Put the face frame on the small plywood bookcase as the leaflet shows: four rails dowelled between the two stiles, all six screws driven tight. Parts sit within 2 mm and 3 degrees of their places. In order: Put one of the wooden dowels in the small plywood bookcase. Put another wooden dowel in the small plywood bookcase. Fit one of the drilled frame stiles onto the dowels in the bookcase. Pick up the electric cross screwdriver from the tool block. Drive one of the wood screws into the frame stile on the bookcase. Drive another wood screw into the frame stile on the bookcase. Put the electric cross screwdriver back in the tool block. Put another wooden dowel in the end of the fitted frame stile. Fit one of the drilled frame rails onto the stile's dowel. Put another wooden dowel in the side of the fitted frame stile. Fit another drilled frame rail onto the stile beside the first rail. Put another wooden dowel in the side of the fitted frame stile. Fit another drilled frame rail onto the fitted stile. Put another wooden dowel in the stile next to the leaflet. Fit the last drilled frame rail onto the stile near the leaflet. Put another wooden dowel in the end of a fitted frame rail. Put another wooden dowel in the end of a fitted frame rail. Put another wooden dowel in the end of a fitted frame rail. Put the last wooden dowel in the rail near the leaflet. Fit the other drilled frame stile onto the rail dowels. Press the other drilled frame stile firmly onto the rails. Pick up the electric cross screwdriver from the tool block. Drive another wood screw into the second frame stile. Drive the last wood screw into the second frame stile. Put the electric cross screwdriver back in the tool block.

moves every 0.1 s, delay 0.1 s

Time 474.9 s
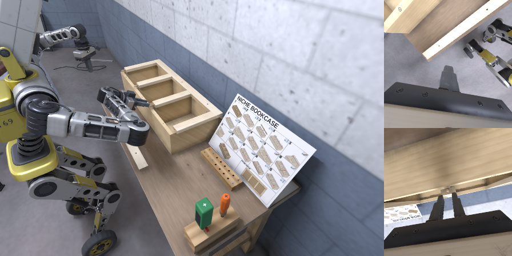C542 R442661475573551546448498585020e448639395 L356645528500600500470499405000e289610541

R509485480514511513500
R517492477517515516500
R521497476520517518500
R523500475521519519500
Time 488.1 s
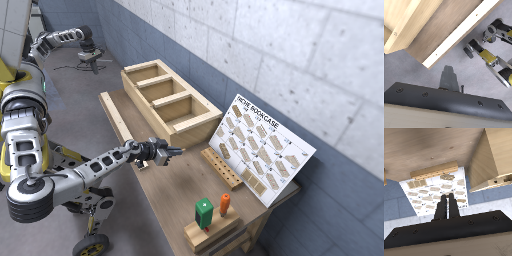C542 R488663395574550546447500585006e410615312 L366645522499600500457499410000e301610544

R466501550
R467500551
R475502543
R485505533
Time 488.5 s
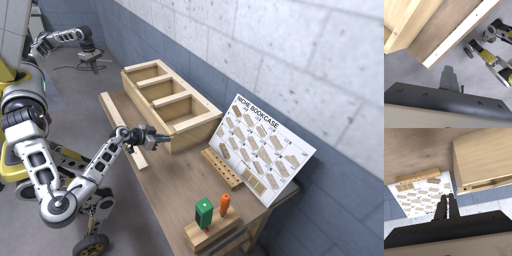C542 R474663415574550546447500585006e411643322 L366645522499600500457499410000e301610544

R497507521
R506506511
R507504505
R505501503
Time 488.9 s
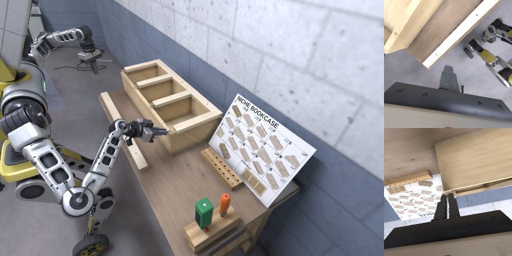C542 R472665425574550546447500585006e414653332 L366645522499600500457499410000e301610544

hold
hold
hold
R502502500
R505503502
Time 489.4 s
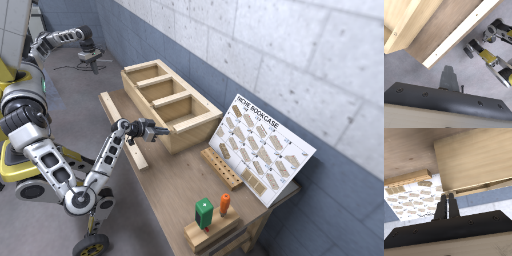C542 R473666426574550546447500585006e415654333 L366645522499600500457499410000e301610544

R506503503
R507503503499500500500
R506502503
R505500503
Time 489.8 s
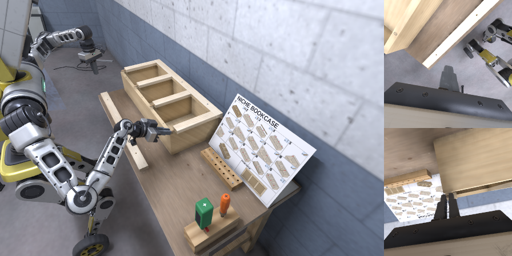C542 R476667427574550546447500585006e415654334 L366645522499600500457499410000e301610544

R504500503
R503500502
hold
hold
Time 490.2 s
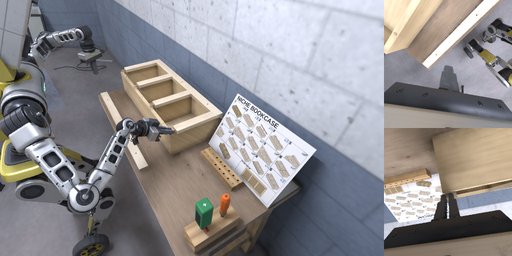C542 R477667428574550545447500585006e416655336 L366645522500600500457499410000e301610544

hold
hold
hold
R503501501
R504500502
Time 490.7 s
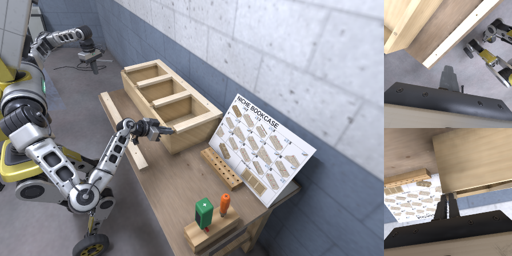C542 R477667429574550545447500585006e416655336 L366645522500600500457499410000e301610544

hold
R503501501
R502501500
R500500499
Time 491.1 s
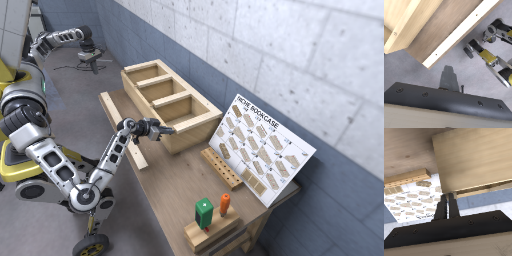C542 R478667429573550545447501585006e417655337 L366645522500600500457499410000e301610544

R499500498
R498500498
R497500498
hold
R497500498500500501500
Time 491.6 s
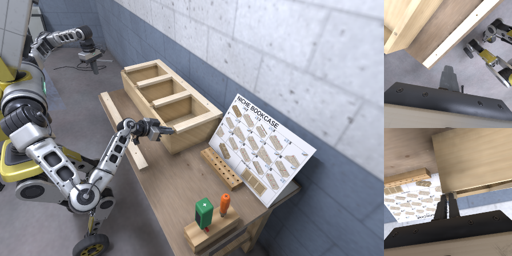C542 R478667429574550546447500585006e416655336 L366645522499600500457499410000e301610544

hold
hold
R500500500500500500500
hold
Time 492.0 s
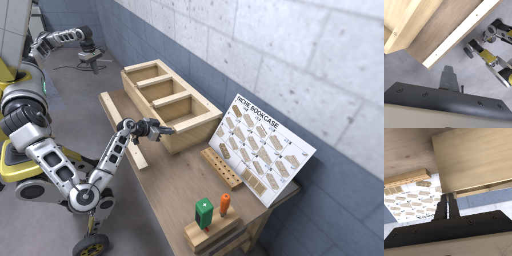C542 R477667429573550546447500585006e416655336 L366645522499600500457499410000e301610544

hold
hold
R500500500500500500540
R500500500500500500540
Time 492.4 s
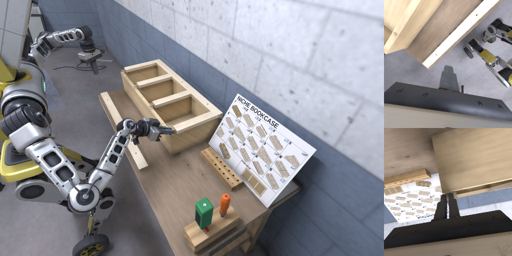C542 R477667429573550546447500585007e416655336 L366645522499600500457499410000e301610544

R500500500500500500539
hold
hold
hold
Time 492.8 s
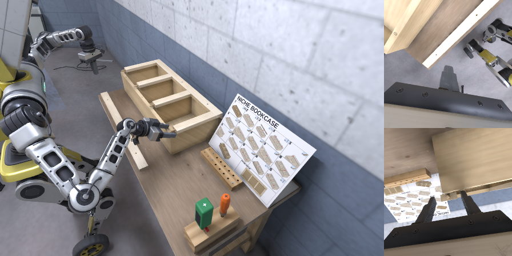C542 R477667429573550546447500585060e416655336 L366645522499600500457499410000e301610544

hold
R497497498
R493494495
R487487494500501501500
R481479495501502503500
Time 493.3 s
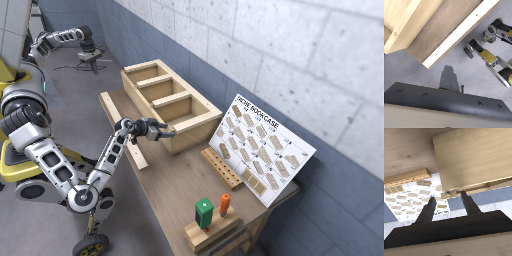C542 R475665427573550546447500585060e416654335 L366645522499600500457499410000e301610544

R474482504503505509500
R467494516505509517500
R460506528508514523500
R455514535509518526500e504534569
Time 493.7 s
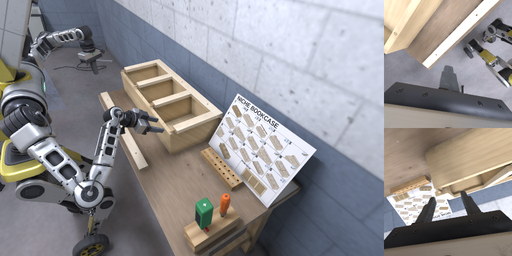C542 R463660431568560542458486590060e419655340 L366645522499600500457499410000e301610544

R453518538507520527500e497531576
R454518537506521527500e490524575
R458516533504520523500e486516563
R464513528503518518500e505495540
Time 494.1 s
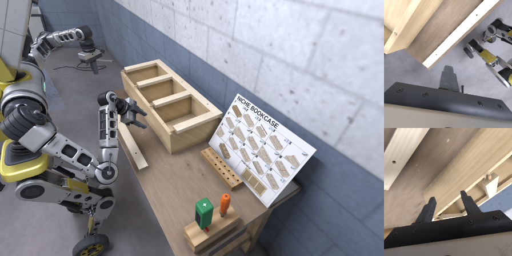C542 R440668448549582530501466594060e416670377 L366645522499600500457499410000e301610544

R468512525502517516500e526475522
R466514526501519518500e531466524
R459516531501524521500e520470535
R454517535499527522500e504479544
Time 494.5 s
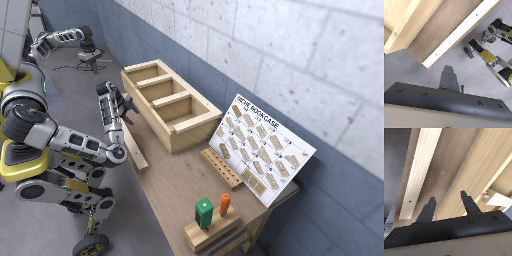C542 R424674461533593519538469587060e426658390 L366645522499600500457499410000e301610544

R452517536498528522500e493485547
R452516536496528520500e489487545
R454515534495527519500e486487541
R464511527496522515500e488488531
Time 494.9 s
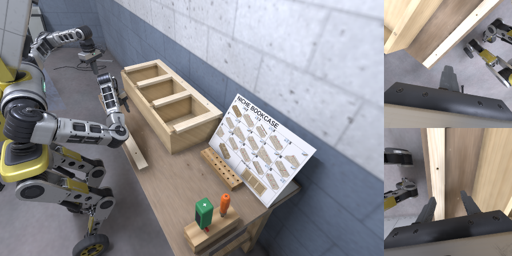C542 R406680474512599505573488567060e423653406 L366645522499600500457499410000e301610544

R476508519497515510500e492490520
R487505510498509505500e497493511
Re499498503
R499500501
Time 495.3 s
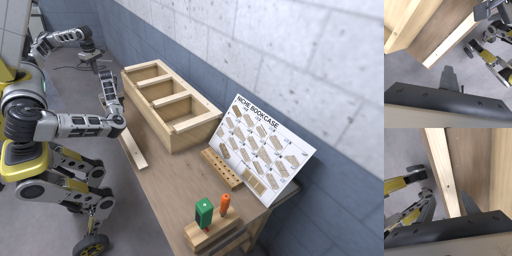C542 R397683481501600499586500551060e419649416 L366645522499600500457499410000e301610544

hold
hold
R501504500e503499498
R501511501501499501500e506496497
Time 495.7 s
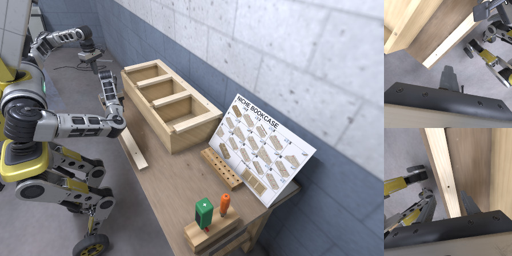C542 R397684481500600499586500551060e419648416 L366645522499600500457499410000e301610544

R501520502e508494496
R501528502e505497496
R501530501e500504496
R500527500
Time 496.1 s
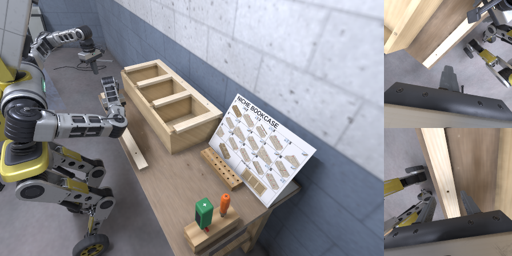C542 R397693482500600500585500552060e421647415 L366645522500600500457499410000e301610544

R500522500
R500517500
R500513500
R500510500
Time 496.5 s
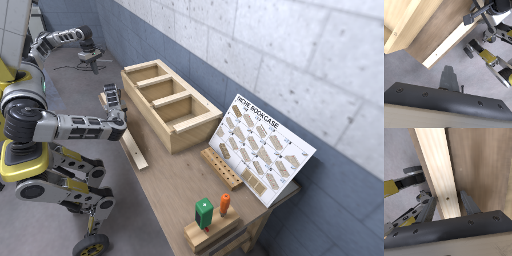C542 R397702482499600500585501552060e419650413 L366645522499600500457499410000e301610544

R500506500
hold
hold
R500499500501500500460
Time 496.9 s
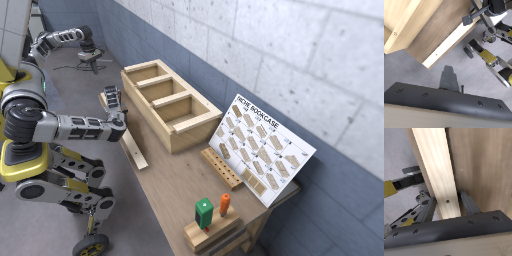C542 R397704482499600500585500552060e419652413 L366645522499600500457499410000e301610544

R500499500500500500460
R500500500500500500460
R500500500500500500490
R500500500500500500490
R500500500500500500490
hold
R500498500
R500495501
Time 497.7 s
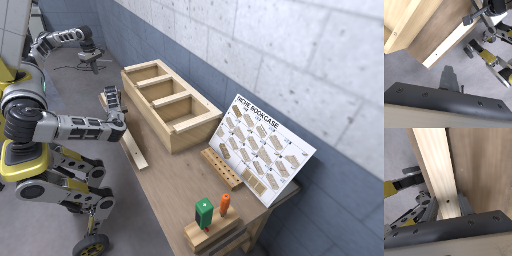C542 R397704482500600501585500552044e419652413 L366645522499600500457499410000e301610544

R501487501
R501478501
R506470504
R511464509
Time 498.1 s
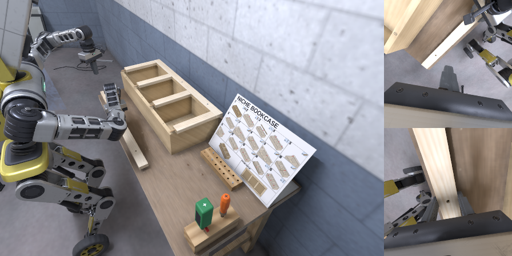C542 R397699482500600500585500552044e420650414 L366645522499600500457499410000e301610544

R516462514
R520463517
R523463518500499500500
R523463518e505464514
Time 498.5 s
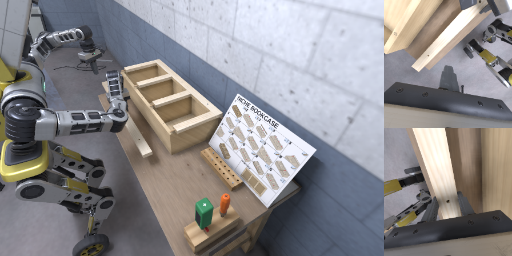C542 R405682489499600500585501552044e422638420 L366645522499600500457499410000e301610544

R523464518e504462513
R522465517e499467513
R516472514
R511481509
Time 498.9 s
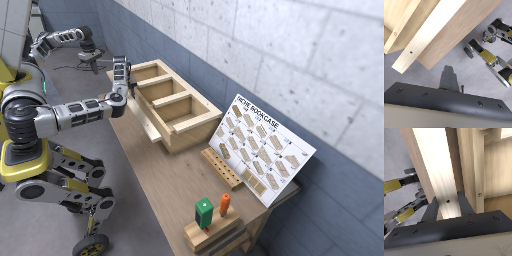C542 R414668496499600500585501553044e422626425 L366645522499600500457499410000e301610544

R506491504
R503496501
hold
hold
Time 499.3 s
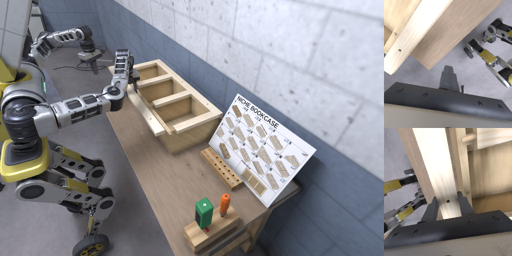C542 R417663498499600500585500553044e421622427 L366645522499600500457499410000e301610544

R504502501
R508505501
R511508501
R513509502500500499500
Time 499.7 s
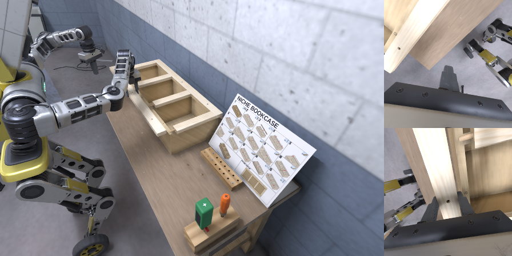C542 R419664498499600500585500553044e421622427 L366645522499600500457499410000e301610544

R511509502
R506508501
R503506501
R503504502
